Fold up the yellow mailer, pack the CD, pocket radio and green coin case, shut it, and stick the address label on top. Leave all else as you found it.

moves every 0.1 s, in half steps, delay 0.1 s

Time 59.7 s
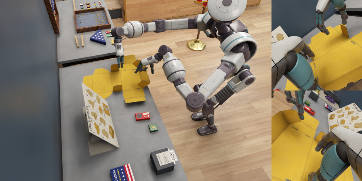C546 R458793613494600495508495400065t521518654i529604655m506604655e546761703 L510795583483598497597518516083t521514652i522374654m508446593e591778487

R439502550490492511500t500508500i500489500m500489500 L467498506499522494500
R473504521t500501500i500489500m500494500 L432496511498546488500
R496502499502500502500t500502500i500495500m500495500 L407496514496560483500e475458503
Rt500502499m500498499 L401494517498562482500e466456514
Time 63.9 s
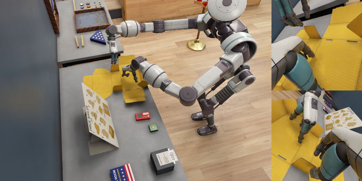C546 R445797623488598487515489402032t521532653i529585654m506585654e544759698 L479817589503600498584497446083t521514652i522374654m508446593e581775498

R495544495t500503500i500496500m500495500 L500534498
R495542493t500503500i500496500m500495500 L500532500
R495542495t500503500i500495500m500495500 L500532498
R495542495t500503500i500495500m500495500 L500542498
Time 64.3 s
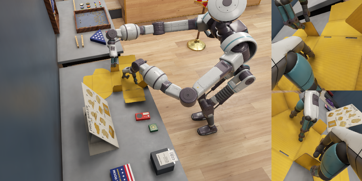C546 R444806622488599488515490402022t521536653i529580654m506578654e544763695 L478822589501600499584498446084t521514652i521374654m508446593e582778498

R492530497502500500500t500504500i500495500m500495500 L500542498i500495498
Rt500504500i500495500m500495500
R494506499t500504500i500495500m500495500 Li501494498
Rt500504500i500495500m500495500 Lt502499500
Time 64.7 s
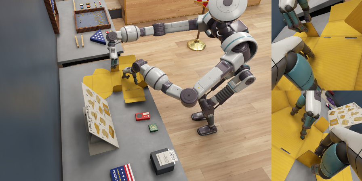C546 R444810621488599489515490402012t522541653i529573655m506572655e544764693 L479822589500600500584500445084t520515651i520374654m508446593e583779498

Rt500504500i500495500m500495500 Li502493498
Rt500504500i501495500m500495500 Li502493498
Rt500504500i501495500m500496500 Lt502499501
Rt499500500i500498500m500499500 Lt502499501i502493498
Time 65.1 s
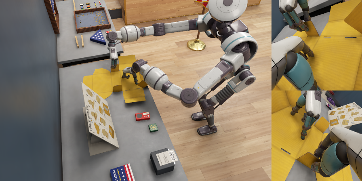C546 R444810621488599489515491402002t522545653i530567655m506566655e544765693 L479822589500600499584500445085t521514651i521372653m508446593e583779498

Rt500508497i499495498m500497498
R494506499500500502500t502518493i499490495m500494496 Li503493498
R506498499504500517500t503524491i499486494m501492496 Lt503500500
R522490499506500533500m501492496e534520591
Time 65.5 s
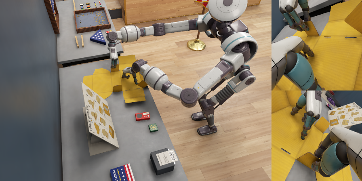C546 R444810621486598489515491402000t522547652i529565654m506566654e545765693 L479822589500600499584499446085t521513652i521371653m508446593e583779498

R536484503502500543500i500486494
R544486506496500548500m500491496
R545490508492500547500
R549494509492500547500 Lt502499500
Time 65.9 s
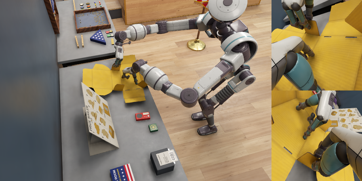C546 R450807621458590490517497401000t522547652i530565654m506565654e553770712 L479822589500600500584500446085t522514652i522371653m508446593e583779498

R549498509492500541500
R547500508494498531500 Li501493497
R545504508498498518500e541506554 Lt502498500i500493497
R542508506 Lt502497500
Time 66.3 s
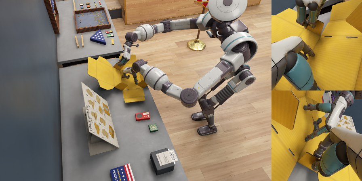C546 R459806623436575487518498402000t522547653i530565654m506565654e566777729 L479822589500600500584500445086t522514651i523371653m508446593e583779498

R540514505502498498500 Lt502494502i499492497
R537520507503498494500 Lt503493502
R535526507503498490500 Lt504493502i499493497
R532532504504498484500 Lt503493502i499493497
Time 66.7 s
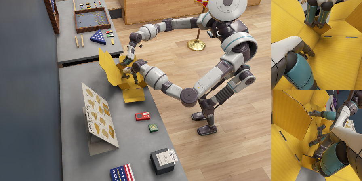C546 R466808624435575487518499402000t521547653i530565654m506565654e571777735 L479822589501600499583499445086t522514651i523370653m508446593e583779498

R520534503505498480500 Li498494497
R506532503505498474500
R496530501506498473500 Lt503495501
R492532501506498471500
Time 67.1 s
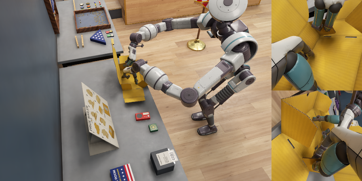C546 R471811624444582488520500402000t520547653i530565654m506565654e571777736 L479822589501600499583499445085t521513651i522370653m508446593e583779498

R488536500506498471500
R486540500506500471500 Li499495498
R484544500506500471500
R484546500508500471500 L494538497
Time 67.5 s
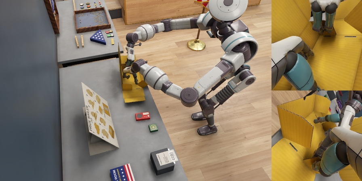C546 R472814624458590490521499402000t520547652i530565654m506565654e566776730 L479822589501600499583498445084t521511652i521368652m508446593e583778498

R486554500507500477500 L497502494498494498500i499498499
R488564500504500484500e491506481 L504450486500490498500e499470480
R492568503 L516404472501480496500t503498500i500501500
R496560503 L534376456499470496500t499504500i501503501
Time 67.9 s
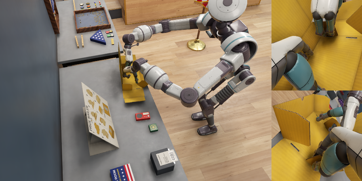C546 R470818624469595492521499402000t520547652i530564654m506564654e563775726 L480816587502600498585497448082t524508652i520366651m508446593e583777497

R497552504 L550380446497464494500t497505500i501504502
L548386440497462494500e515444452
R496548501503500496500 L550404430499460492500t498502500e523448447
L552422414503458494500e541458437
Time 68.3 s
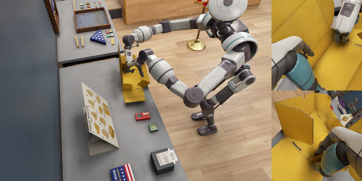C546 R471820624469595492520499402000t519547652i530564653m506564654e563776725 L491792576505600498595494470085t522513652i522370653m508446593e585767488

L559458395506460497500e567480424
L557490378510462499500e590496415
L558524371510466499500e608510414
R496544503 L554540372512470500500e618510419
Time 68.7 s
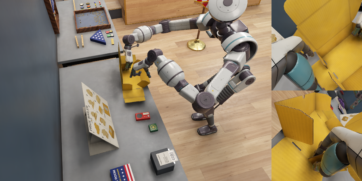C546 R471820624469595492520499402000t519547652i530564653m506564654e563776725 L503784556505600505600495497086t521514652i522370653m508446593e598762473

L549560379510476499500e621510427
L544574387510484499500e622506436
L541586392510488497500e618504445
L538588394510490497500e616498451
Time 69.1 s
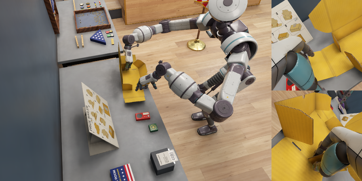C546 R471820624469595492520499402000t519547652i530564653m506564654e563776725 L513795532503599513599496511086t521514652i522370653m508446593e622764457

L527566423508492499500
L511532463
L497508496
hold
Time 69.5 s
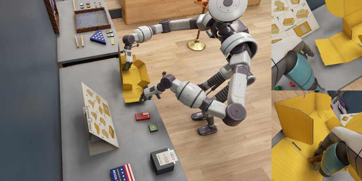C546 R471820624469595492520499402000t519547652i530564653m506564654e563776725 L519805520502598518599495516086t521514652i522370653m508446593e639764450

hold
hold
hold
L492506501
L488508500
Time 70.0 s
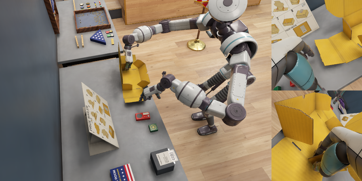C546 R471820624469595492520499402000t519547652i530564653m506564654e563776725 L519805520503598518599495516086t521514652i522370653m508446593e639764450

hold
hold
hold
R498544502 L490530499
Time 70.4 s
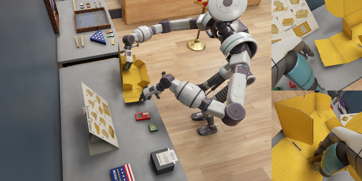C546 R471820624469595492520499402000t519547652i530564653m506564654e563776725 L518806520503598518599495516086t521514652i522370653m508446593e638764451

R498546500 L486556500500502500500
L487574504502504498500
L490568513506502501500
L490548531518500502500
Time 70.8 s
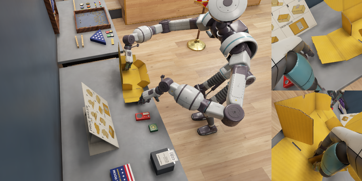C546 R471820624468595492520499402000t518547652i530564653m506564654e563776725 L517815521503598519599494514086t521514652i522370653m508446593e638767452

L487528549528498504500
L486510559534496505500e503518506
L487506565531494508500
L491494563517492522500
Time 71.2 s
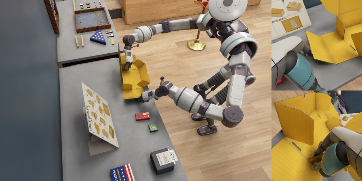C546 R471820624468595492520499402000t518546652i530563653m506564653e563776725 L515819530499593536599495515086t521514652i521370652m508446593e639772453

L497484564501488538500i501501500
L506476563490484547500
L508474562483482548500i501500500
L508480562482478544500
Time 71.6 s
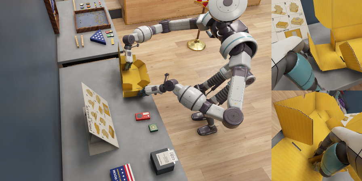C546 R471820624468595492520499402000t518546652i530563653m506564653e563776725 L515815542473589536595519524086t521514652i521370652m508446593e643779455

L504482563481476540500i502501501
R498546500 L501488567484476530500i503503502e473588563
L497490564485476520500e456580569
L494496562488474511500i503505502e443576579
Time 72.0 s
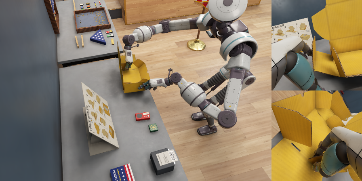C546 R471820624469595493520499402000t519546653i530563653m506563653e563776725 L516811553448583519583544535087t521514652i521368652m508446593e642795464

L490502561489472505500i503504501e436572588
L490504547492480501500i502505502e448550570
L493506525496490499500e471524536
hold
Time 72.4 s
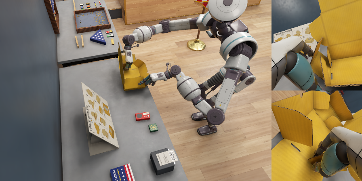C546 R471820624469595492520499402000t519546653i530562653m506563653e563776725 L515809563442581506574550545086t521514652i523370653m508446593e632808479

hold
hold
Li500505501
L493506505498498498500
L487502518498494498500
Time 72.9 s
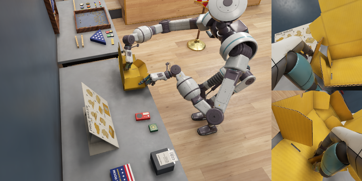C546 R471820624469595492520499402000t519546653i530562653m506563653e563776725 L515809563442581505574550545086t521514652i523370653m508446593e631809480

L478494531501490496500i500503501
L465486534503490492500
L454480524506492489500
L444478515510496483500t501499500i501498499e435486536
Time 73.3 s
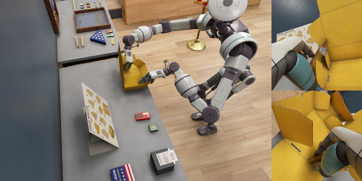C546 R471820624469595492520499402000t519546653i530562653m506563653e563776725 L512807567442582502572549550084t521514652i521375654m508446593e624812488

L436480512513500480500
L434484511513502480500i501495499
L440490514510502485500t502499501i500493498
L451496520505500493500t503498501i500493498
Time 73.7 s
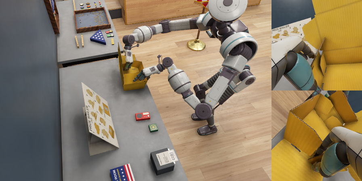C546 R471820624469595493520499402000t519545653i530562653m506563653e563776725 L502802570452587508576536554084t520515651i522376655m508446593e612810495

L464502525501500496500
L472506529499504496500t505496502i500499500e473492521
L476508527499508494500e476488513
L476508527499510492500t505495502i500501500
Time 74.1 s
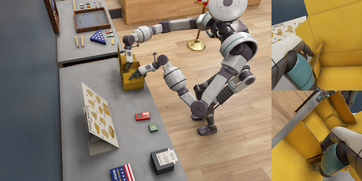C546 R471820624469595493520499402000t519545653i530562653m506563653e563776725 L496801575456589510578532553088t520516651i521370652m508446593e606809500

L480508526499510494500i501502501
L483508518501506496500t504495502
Li503504502
Li503505502
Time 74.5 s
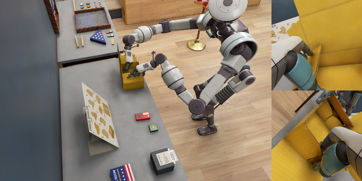C546 R471820624469595493520499402000t519545653i530562653m506563653e563776725 L494801579460591512582530549088t521515651i520367651m508446593e602807502

Lt504495501i503505502
Li503505502
R498546502 L488516502498512484500t504496501i503506502
R498548502 L479526503499530464500
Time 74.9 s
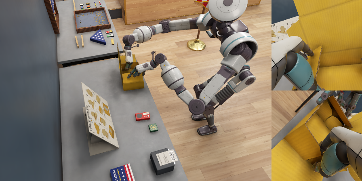C546 R471820624469595493520499402000t519545653i530562653m506563653e563776725 L493802579460591512582529549086t522513652i521368652m508446593e602807502

L474530497496538451500i503506503
L478534485493538447500t501497501e457444488
L483536478485532448500t498496500e450440495
L487534476479526449500
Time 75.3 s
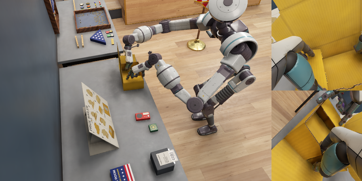C546 R471820624468595492520499402000t518546652i530562653m506563653e563776725 L492806579489598515595507529084t526513652i523372653m508446593e596800501

L493526475481518463500t497496500i499502500
L496512467488508482500t496495501i498501499
L499506462490502497500t497496501i498500499
L501502462489500505500t496496501
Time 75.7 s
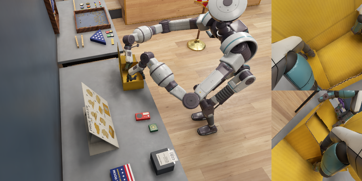C546 R471820624469595492520499402000t518546652i530563653m506563653e563776725 L493809574513599503598487517081t525511652i524374654m508446593e589792501

L498508473492500497500t496496501i497503501
L496518483498500484500i497505502
L494526487503498474500i496506501
L496534487504496470500t498497500i496505500
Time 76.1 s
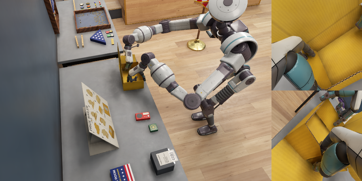C546 R471820624468595492520499402000t518546652i530563653m506563653e563776725 L494808570514599499598486516080t522510652i525373654m508446593e589790499

L496534487499496480500i495505500
L498530488495496493500t499498500i495506501
L498526486491496505500i495509502m500498502
L496518483490496511500t500499500
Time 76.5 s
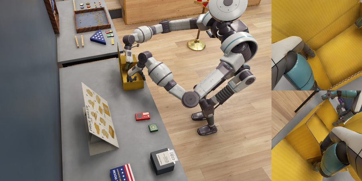C546 R471820624468595492520498402000t518546652i530563653m506563653e563776725 L494808570520598498597480515078t521509652i524375654m509447592e587789501

L496514481489496509500i494508501
R498550502 L495512479488496500500m500499501
L495510479490494497500t500499500i492506500
hold
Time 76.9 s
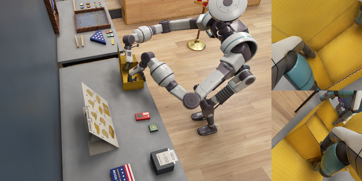C546 R471820624468595492520498402000t518546652i530563653m506563653e563776725 L494809569513599491598488514078t521510652i525378655m508445593e588789499

L494510481496492497500
Li491506500
Li490506500
hold
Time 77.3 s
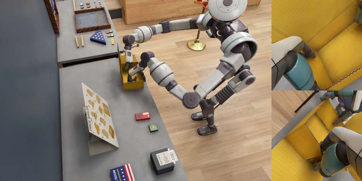C546 R471820624469595492520498402000t518546652i530563653m506563653e563776725 L494809569513599490598488513078t522510652i525378655m508445594e588788499

Li489506499m500500499
hold
Li489506499
Li489507500m500501500
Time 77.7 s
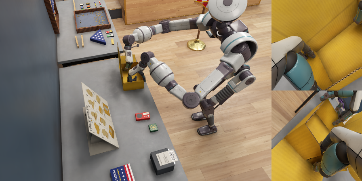C546 R471820624469595492520498402000t518546652i530563653m506563653e563776725 L494809569514599490598488513078t522510651i523378655m509445593e588788499

Li489508500
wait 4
Li490507499
hold
Lt500498500
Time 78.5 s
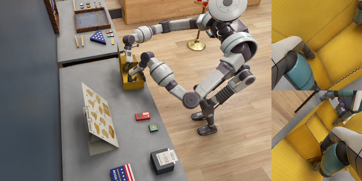C546 R471820624469595492520498402000t518546652i530563653m506564653e563776725 L494809569514599490598488512078t522510651i522379655m509446593e588788499

Li490509500
Li491510501
Li491511501
Li491509500
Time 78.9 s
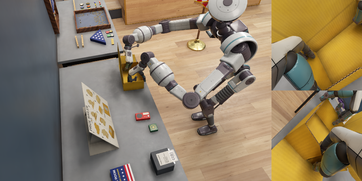C546 R471820624469595492520498402000t518546652i530563653m506564653e563776725 L494809569513599490598488512077t522510651i522379655m509446593e588788499

Li490508500
hold
Li490507500
Li490506499m500499500
Li490505499
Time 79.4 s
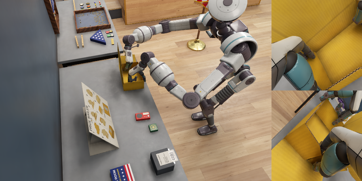C546 R471820624469595492520498402000t518546652i530563653m506564653e563776725 L494809569513599490599488512077t522510651i522380656m509446593e588788499

Li490504499
L495508479i490504499
hold
Li490503498
hold
Li490503498m500501501
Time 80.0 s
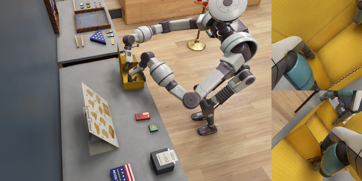C546 R471820624469595492520498402000t518546652i530563653m506564653e563776725 L494809569514599490598488512078t522510651i522379655m509445593e588788499

Li490505500
Lt499498500i491507500
Li491506500
Li491504499m499500499
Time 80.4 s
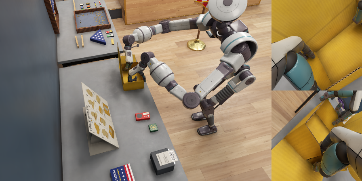C546 R471820624469595492520498402000t518546652i530563653m506564653e563776725 L494809569514599490598488512077t522510651i522379655m509446594e588788499

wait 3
Lm501500500
Li490505499
Li491505499
Li491506500
Lt500499500i491507500
hold
Li491506499
Lt500498501m500499500
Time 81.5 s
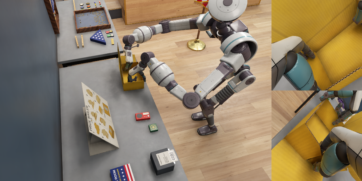C546 R471820623469595492520498402000t518546652i530563653m506564653e563776725 L494809569513599490599488512077t522510651i522379655m509446593e588788499

Li491506500
Lt501498501i492508501
hold
Li491506499
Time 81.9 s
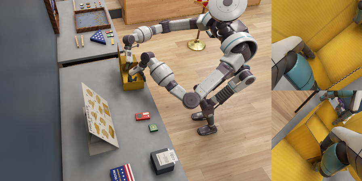C546 R471820623469595492520498402000t518546652i530563653m506564653e563776725 L494809569514599490598488512078t523511651i522379655m509445593e588788499

Li491505499
Li491504499
Lm500501500
hold
Lt501498500
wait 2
Lt501499500
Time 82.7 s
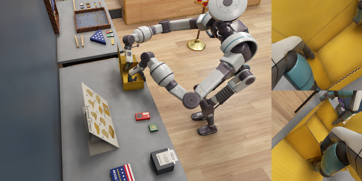C546 R471820623469595492520498402000t518546652i530563653m506564653e563776725 L494809569514599490598488512077t524510651i522379655m509446593e588788499

hold
hold
Lt501499500
hold
hold
Lt501499500m500499500
hold
Lt502498501
hold
hold
Lt501498500m500500501
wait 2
Lt502499500
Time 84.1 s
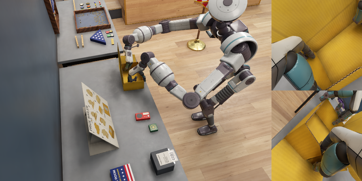C546 R471820623469595492520498402000t518546652i530563653m506564653e563776725 L494809569513599490599488512078t525510651i522379655m508445593e588788499

hold
Lt501499500m500501500
Li491504499
hold
Lt500499501m500500499
hold
Li492505500
hold
Lt500498500
Lm500499500
Li492504499
Lt501499500
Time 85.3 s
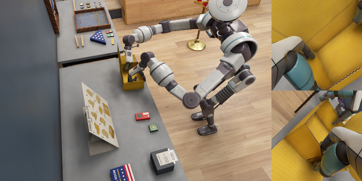C546 R471820623469595492520498402000t518546652i530563653m506564653e563776725 L494809569514599490598488512078t525510651i522379655m508446593e588788499

Lt500499500i491503499
Li492504499
Li492505500
hold
Lm500501501
Li492504499
